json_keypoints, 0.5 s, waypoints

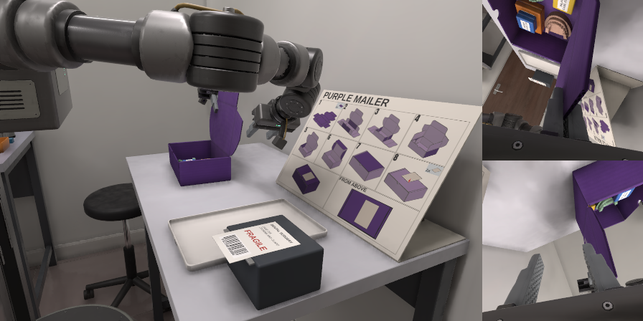R 605 -149 151, -4 83 -56, -98 7 17, 50. L 575 110 188, -15 -81 -57, 98 -7 -17, 2. Base. Camera 221 -893 330, 39 87 -29, 92 -40 0
{"right": {"points": [610.0, -248.3, 218.3, 639.6, -151.7, 144.8, 571.0, -146.8, 156.6]}, "left": {"points": [593.9, 206.9, 256.2, 586.5, 109.0, 186.2, 564.5, 110.6, 189.9]}, "base": [0.0, 0.0, 0.000]}

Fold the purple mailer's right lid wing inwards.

{"right": {"points": [568.2, -237.9, 224.7, 599.5, -141.2, 152.0, 530.6, -136.4, 162.4]}, "left": {"points": [593.8, 207.1, 254.5, 585.0, 109.1, 185.1, 565.1, 110.5, 188.6]}}
